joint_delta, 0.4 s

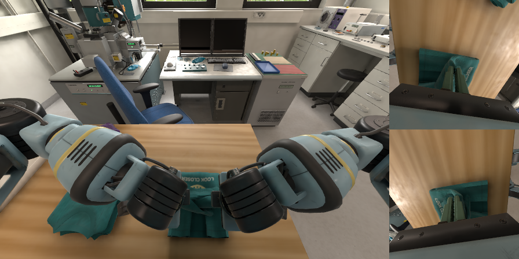R joints 109 27 -95 141 64 -97 24, 333 -84 94, 30 0 -95, -95 1 -30, 4. L joints 115 21 -100 137 66 -92 27, 338 57 93, 30 1 -95, 95 0 30, 7. Torso joints 408. Base. Head 0 45. Camera 194 0 516, 71 0 -70, 0 -100 0

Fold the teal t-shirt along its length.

R457486440511404495532496 L458482444511411493544499 B500500500
